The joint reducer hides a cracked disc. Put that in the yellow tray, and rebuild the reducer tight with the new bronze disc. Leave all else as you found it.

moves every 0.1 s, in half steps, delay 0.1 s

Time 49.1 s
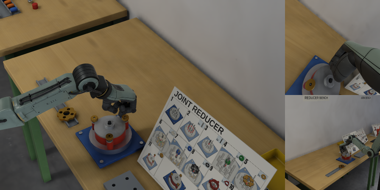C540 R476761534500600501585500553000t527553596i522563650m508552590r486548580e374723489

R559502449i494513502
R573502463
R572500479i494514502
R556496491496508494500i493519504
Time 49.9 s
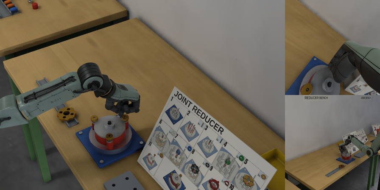C540 R479762535499600500585501552000t527551597i524552647m508552590r486548580e377722490

R503498452i493522504
R531500446
R561500449i494514501
R573500463i494513501
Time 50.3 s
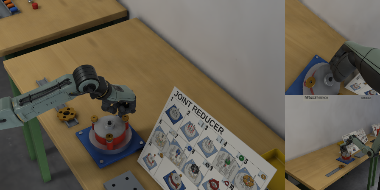C540 R477761533498600502584501555000t527553596i523562650m508552590r486548580e374723488

R572498481i493516502
R558496493i492520504
R530492501i492523506
R506490498i491527507
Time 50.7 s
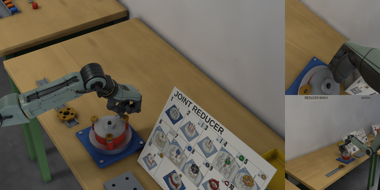C540 R481763535497600500585502553000t527550597i525546644m508552590r486548580e379720491

R486492486i491527507
R486494470i491527506
R503496452i491526504
R529498446
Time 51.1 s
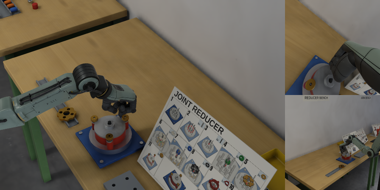C540 R476761534499600501585500553000t527553597i522563651m508552590r486548580e374723489

R561500449i492518501
R571500451i493517501
R561498447i492518502
R510506490502500502500 B500500500
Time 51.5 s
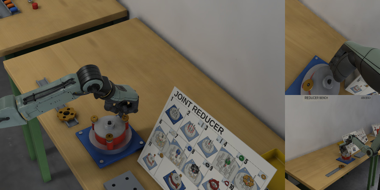C540 R478762534497600502583502555000t527553597i524556648m508552590r486548580e377722489

R510506490
Ri492520503
R512500488i493515501
R508498490i493514501
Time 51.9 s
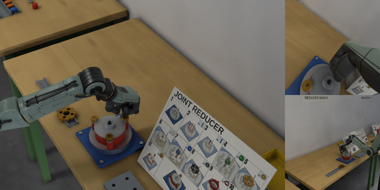C540 R479763534495600504583502556000t527553596i521567652m508552590r486548580e377722489

Ri493512501
R506500492i495503499
R496500502498502498500i496498499
R484496512494506494500i497494498
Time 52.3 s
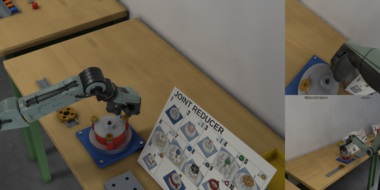C540 R480762533496600503583502555000t527553596i520578653m508552590r486548580e378721489

R482494512494508492500i497493498
Ri498493498
R500498498i501491498
R504500496i501492498
